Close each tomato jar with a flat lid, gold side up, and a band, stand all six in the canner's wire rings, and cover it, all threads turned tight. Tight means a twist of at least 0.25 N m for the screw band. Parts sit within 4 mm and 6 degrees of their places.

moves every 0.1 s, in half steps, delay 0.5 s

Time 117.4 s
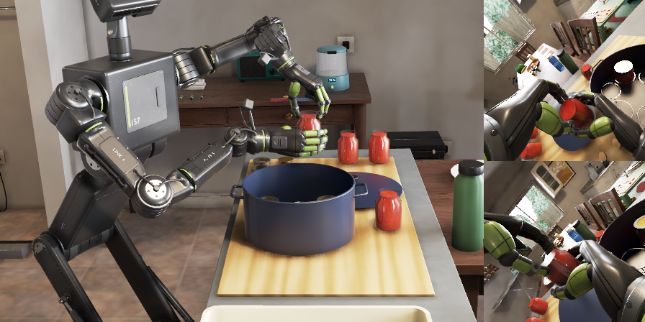C519 R546652746569509572572500431062t516507625i521585625m504585625r487585621l472588609e440669680 L544639744503600497406504535044t515482624i523423625m506423625r490457555l478458551e521597830

Rt502539492i500481497m500490498r500495499l500497500
Rl500496501
Rt502538491i499479496m500488498r501494499
hold
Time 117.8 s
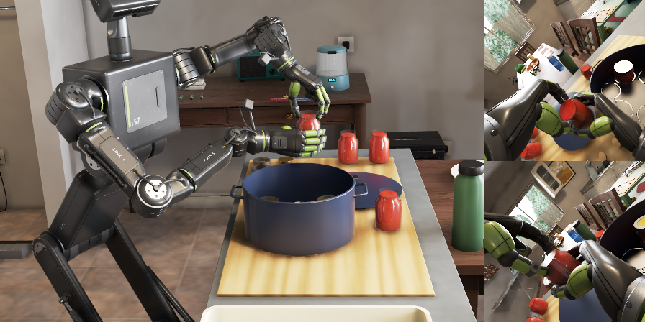C519 R546652746569509572572500431055t516509625i521579625m504580625r487581622l472582609e440669680 L544639744503600497406503535044t514482624i523423625m507423626r490457555l478458551e521597830

hold
Rl501497500
L496498500t501488498i500506499m499507498
Lt500496500i500502500m500502500
Lt500501500i500499500m500499500
L497496501t500503500i500497500m500497500
Lt500505500i499495500m500495500
Lt500510500i499491500m500491500r500502504l500502504
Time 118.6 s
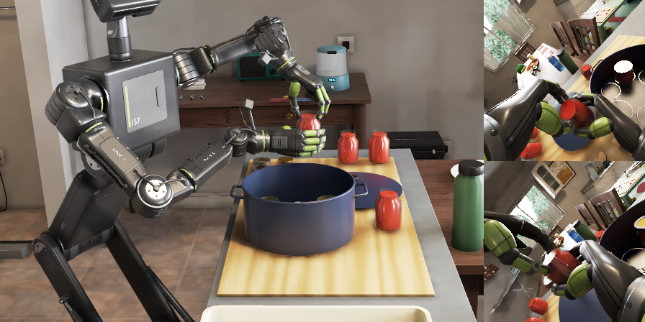C519 R546652746569509572572499431052t516511624i521578625m504578625r488580621l472582609e440669680 L544639744503600497406503535044t515482624i524422625m507423626r490457555l478458551e521597830

Rt500537491m501489497l501496500 Lt500508500m500494499r500501503l500501503
L496498498i500498500r500502507l501502506
Lr500501504l501501503
Ll500500503
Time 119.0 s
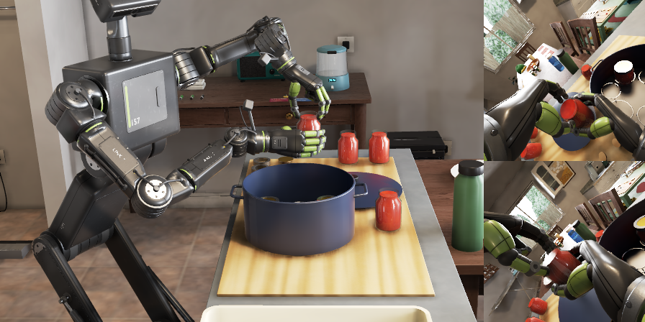C519 R546652746569509572572499431051t516511624i520578625m504578625r488580621l472582609e440670680 L544639744503600497406504535049t515484624i524419625m506421626r490457555l478458551e521597830

L496494500r500500502l500500502
Rt500536492i500480496r500495500l502495501 L492476509500504500500r500500502
L485456524500512500500t500499500i500501500m500501500r500500502
L473452547502538501500r500500502l501500501
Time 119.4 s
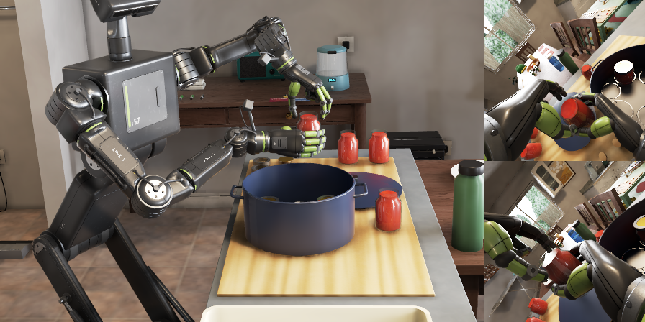C519 R546652746569508572572500431051t516511624i520578625m504578625r488580621l472582609e440670680 L544639744503600497406504535064t515492624i523413625m506414625r490459561l478460555e521597830

Rr501494499l502497500 L464460569502562501500
L459472580502576501500l500500501
R497496501 L458482582502580501500r500500501
L460496579502580501500
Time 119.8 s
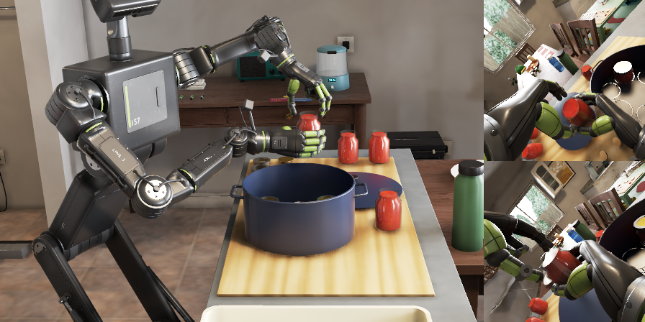C519 R546652746569508572572500431051t516511624i520578625m504578625r487580622l472582609e440670680 L544636745503600497407504537064t515493624i523414625m506414625r490460564l478460558e521597831

L462514575502580501500
L465542568502580501500
L469568558502580501500
L478592543502576501500
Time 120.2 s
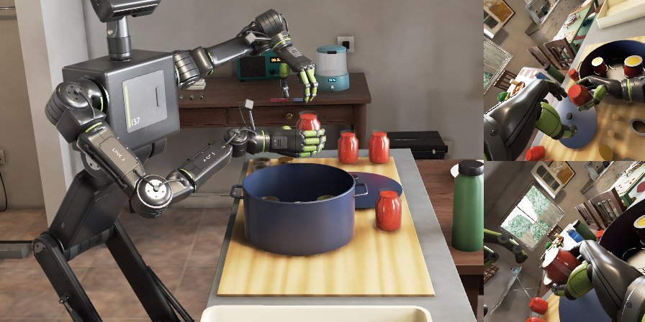C519 R545652746569508572572500431051t516511624i520578625m504578625r487580622l472582609e440670680 L536629760501600497433503574063t515492624i523414625m506415625r490460566l479461559e511604848

L485604526502572501500
Rt499536492 L490610513500564500500
L493610506500554500500
L495610502501544498500
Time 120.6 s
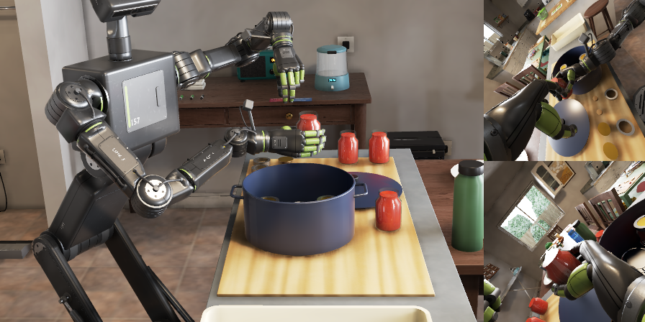C519 R546652746569508572572500431051t516511624i520578625m504578625r487580622l472582609e440670680 L529635775500600498486502599063t515492624i523414625m506415625r490460566l478461559e499615861

L496608500499534497500
L497604501498524499500
L497596501498516499500
L498574499
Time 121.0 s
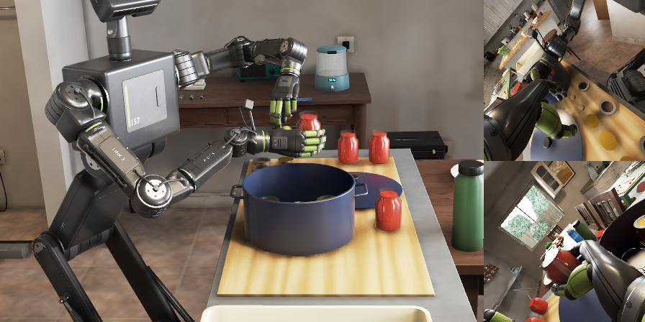C519 R546652746569508572572500431051t516511624i520578625m504578625r487580622l472582609e440670680 L526658781499600498535502594063t515492624i523414625m506415625r490460566l478461559e496618863

L496552498501504498500
L496524498
hold
L497496501
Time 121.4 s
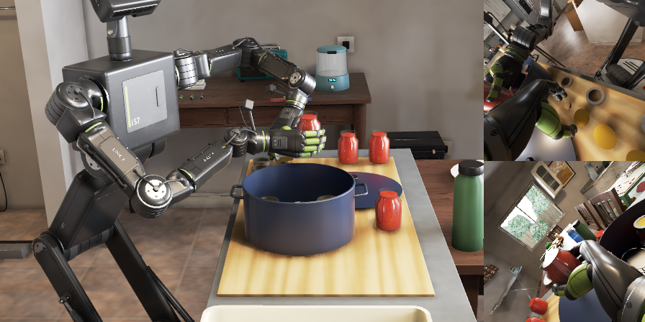C519 R546652746569508572572500431051t515511624i520578625m504578625r487580622l472582609e440670680 L526681781498600498555502583063t515492624i523414625m506415625r490460566l478461559e501617859

hold
hold
hold
hold
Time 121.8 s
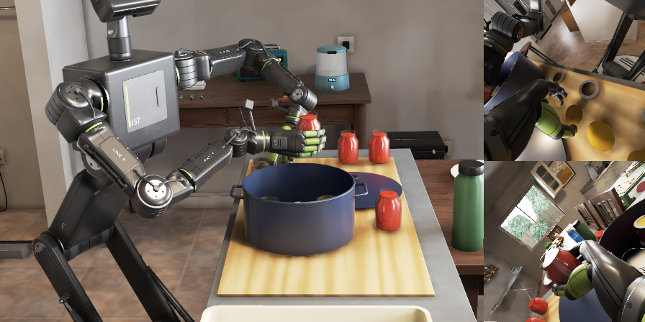C519 R546652746569508572572500431051t515511624i520578625m504578625r487580622l472582609e440670680 L526691781499600499558502582063t515492624i523414625m506415625r490460566l478461559e504617856

L496498498
L496500498
L499514497
L502528496
L502534494
L500532496498500499500
L499526497
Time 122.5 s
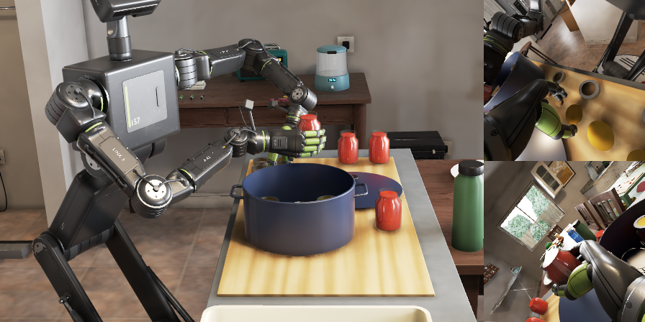C519 R546652746569508572572500431051t515511624i520578625m504578625r487580622l472582609e440670680 L526691781499600499558502582063t515492624i523414625m506415625r490460566l478461559e504617857

L496516498
L496506498
hold
hold
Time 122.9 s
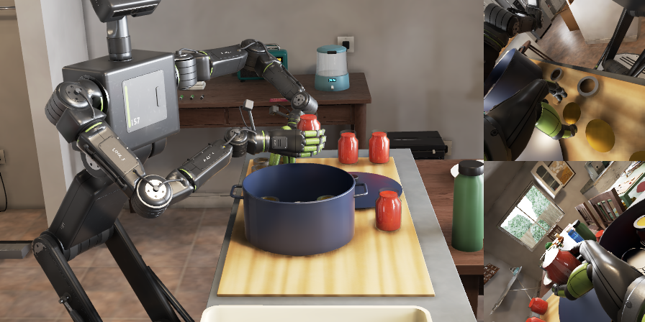C519 R546652746569508572572500431051t515511624i520578625m504578625r487580622l472582609e440670680 L527695780499600499558502582063t515492624i523414625m506415625r490460566l478461559e507618854

Lt500494500i500505500m500505500
hold
Lt500495500i500505500m500505500
Lt500496500i500505500m500504500
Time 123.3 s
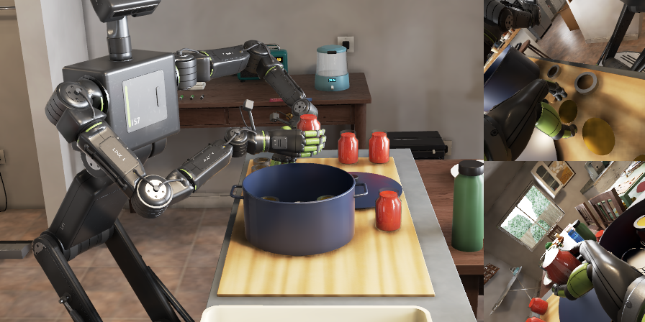C519 R546652746569508572572500431051t515511624i520578625m504578625r487580622l472582609e440670680 L527701780499600498558502582063t515492624i523414625m506415625r490460566l478461559e508619853

Lt500499500i500501500m500500501r500500499
Lt500499500m500500501l501500499
Li500501500m500501500l501500500
hold
Lt500498500i500502500m500502499r500500501
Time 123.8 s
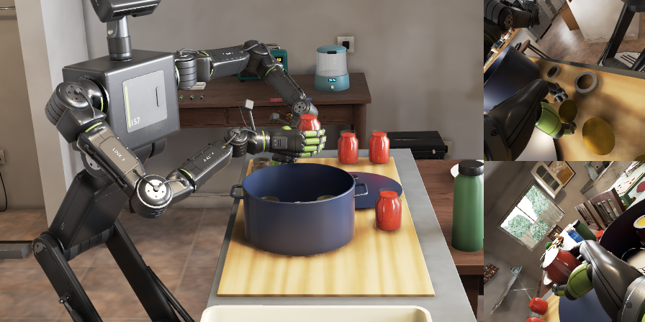C519 R546652746569508572572500431051t515511624i520578625m504578625r487580622l472582609e440670680 L527701780499600498558502582053t515487624i523419625m506419625r490460566l478461559e508619853

Li501500500m500501500r499500500
Lr500500499
Ll500500499
Li499501500
hold
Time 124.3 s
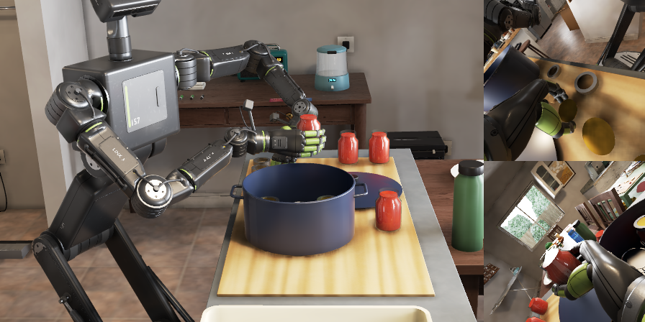C519 R546652746569508572572500431051t515511624i520578625m504578625r487580622l472582609e440670680 L527701780499600498558502582049t515485624i523421625m506421625r490460565l479461559e508619853

hold
L497480501i500501500
L497458501
L498430499500496500500
L496408498500492500500
L496390498502488501500
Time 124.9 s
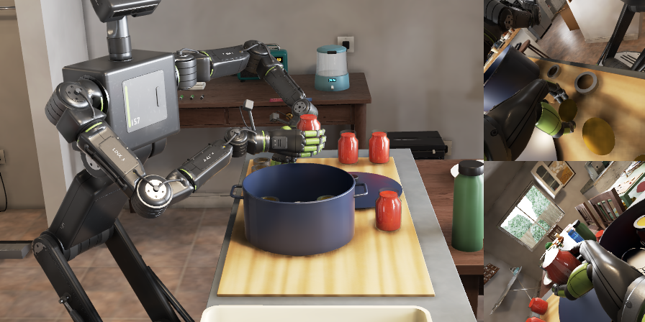C519 R546652746569508572572500431051t515511624i520578625m504578625r487580622l472582609e440670680 L527701780499600498558502582048t515484624i524421625m506422625r490460565l479461558e508619853

Rt500536492i501481497r500494499 L498378499502484501500
L499374497500484500500
L501376492500484500500
L505378483502482501500
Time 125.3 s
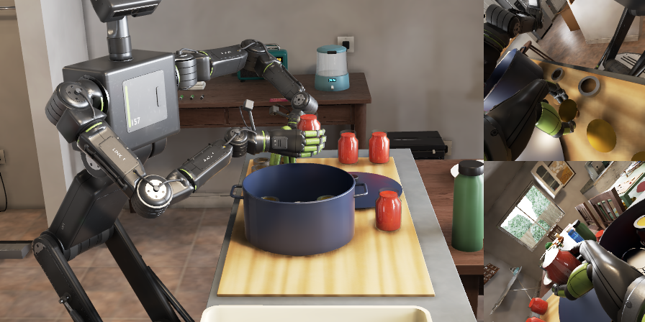C519 R546652746569508572572500431051t515511624i520578625m504578625r487580622l472582609e440670680 L527693780499600498557502582048t515484624i523421625m506422625r490460565l479461558e505618856

L510380472502482501500
L517388455500482500500
L524398438500482500500e549468451
L533420418500484500500e557456437
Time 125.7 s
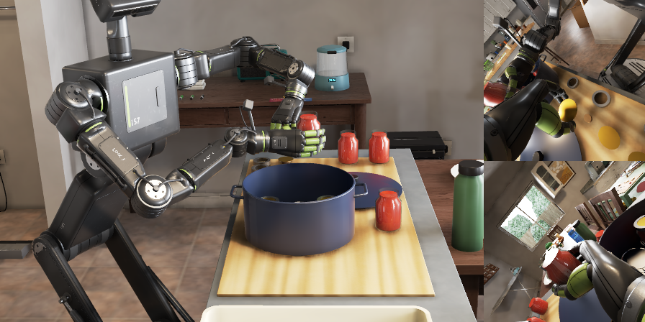C519 R545652746569508572572500431051t515511624i521578625m504578625r487580621l472582609e440670680 L527671780499600498549502587048t515484624i524421625m506422625r490460565l479461558e499616861

L541440404500484500500
L543460399500484500500
L540474402499486497500
L529500427499492497500
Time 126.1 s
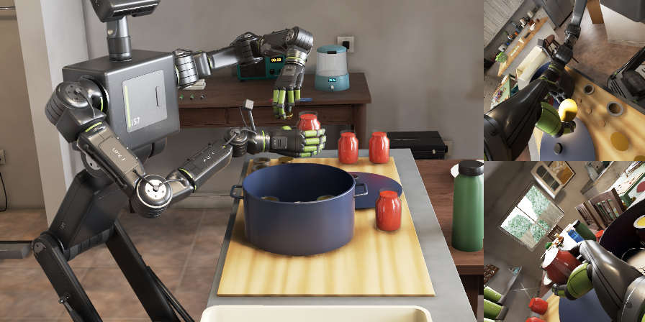C519 R546652746569508572572500431052t515511624i522578625m504578625r487580621l472582609e440670680 L530643774499600498536502593048t515484624i524421625m506422625r490460565l479461558e504614857

Rt501535493l500496501 L516522457498496499500t501499500
L505522483
L500508496
Rl501498500 Lt500499500
